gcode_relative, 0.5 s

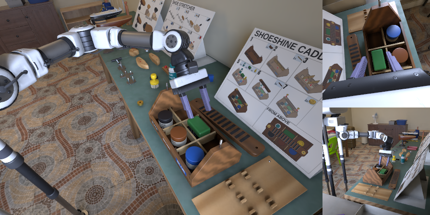R 696 -254 117, -12 -57 -81, -98 21 0, 56. Base. Camera 369 -539 514, 41 63 -66, 79 -61 -9

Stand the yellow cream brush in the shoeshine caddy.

G91 G1 X2.7 Y19.5 Z12.2 A0.1 B0.0 C3.5 S55.8
